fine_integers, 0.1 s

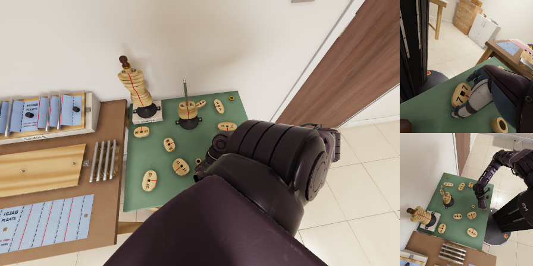R 163 -180 22, -25 7 -96, 27 96 0, 47, tips 12 -1 105, 12 79 106, 5 37 62, -9 34 55, -18 33 50. Base. Head -49 61. Camera 92 -53 681, 32 -37 -87, -76 -65 0
16259,-17979,2204,-3904,-28507,-558,4690,1235,-133,10472,1240,7940,10567,509,3694,6207,-857,3427,5493,-1799,3251,4951,0,0,0,-8585,10579

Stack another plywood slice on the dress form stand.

16285,-18013,1350,-3918,-28515,-546,4261,1228,142,10524,1235,7848,10575,511,3695,6217,-860,3425,5496,-1774,3255,4961,-20,-8,-3,-8567,10581
